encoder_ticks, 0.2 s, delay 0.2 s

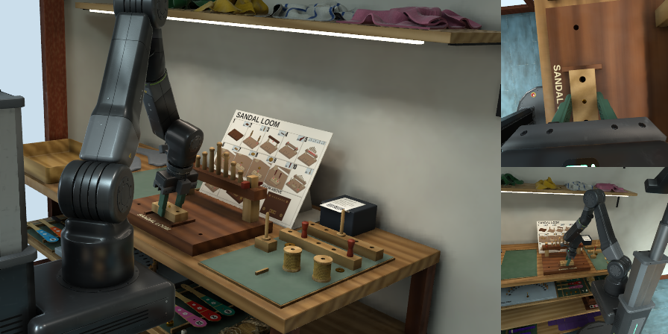R joints -36 40 101 27 31 -77, 420 253 57, 0 29 -96, 100 0 0, 44. Torso joints 480. Base. Camera -524 -1056 626, 66 70 -26, 73 -68 5
1641,2504,3201,2355,2403,1177,44,480,0,0,2048

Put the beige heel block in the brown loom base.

1633,2519,3198,2333,2397,1202,33,480,0,0,2048
